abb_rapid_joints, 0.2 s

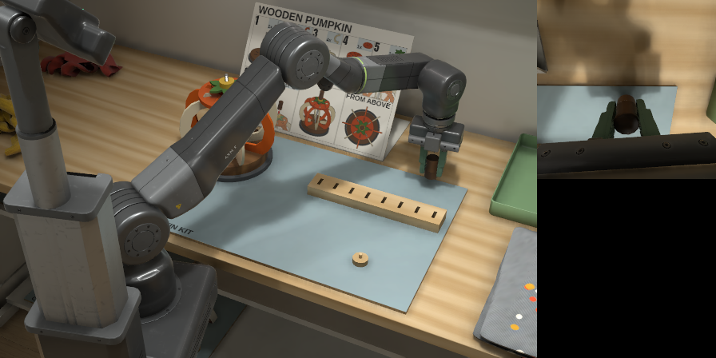R joints 45 65 40 0 75 -34, 516 -543 51, 0 0 -100, -18 -98 0, 27. Torso joints 413. Camera -962 -487 1137, 77 17 -61, 20 -98 -2
MoveAbsJ [44.7,65.4,39.7,-0.1,75.0,-34.4], vmax, fine, tool0;
g_MoveTo 27.5;
Set_torso [413.4];

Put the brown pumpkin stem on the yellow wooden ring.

MoveAbsJ [43.5,60.9,41.9,-0.1,77.3,-46.3], vmax, fine, tool0;
g_MoveTo 0.0;
